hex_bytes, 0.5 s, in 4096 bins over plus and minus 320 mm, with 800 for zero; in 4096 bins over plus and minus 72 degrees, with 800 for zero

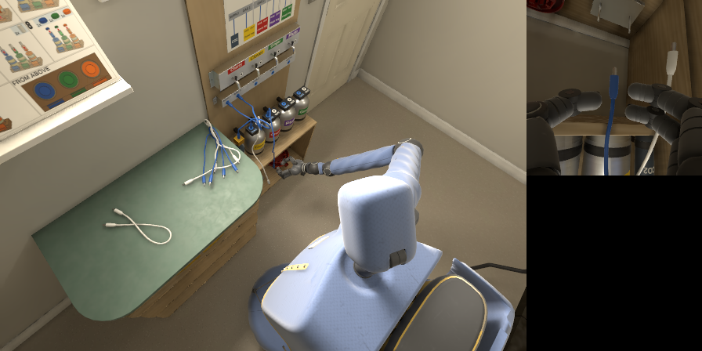R 185 1487 881, -74 57 36, -42 2 -91, 30, tips 0 -27 159, 15 26 160, -15 25 160. Base. Camera 1950, 4 88 48, 100 -5 0

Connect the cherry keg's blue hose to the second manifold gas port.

7D680090C8067FC800CF8800800800800800800800800800800800800
